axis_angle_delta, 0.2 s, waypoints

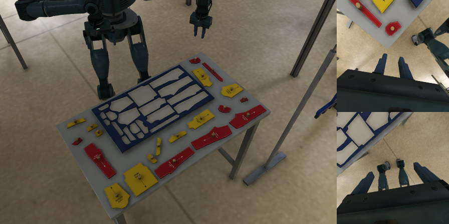R 407 -88 1057, 0 0 -100, 0 -100 0, 110. L 303 441 933, -1 -1 -100, -64 -77 1, 32. Base. Camera 1563 -49 1998, -58 15 -80, 24 97 0

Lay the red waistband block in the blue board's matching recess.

right position: 0.0 0.0 0.0
left position: 7.2 2.8 -4.0; rotation: 0.02 0.01 -1.00 15.5
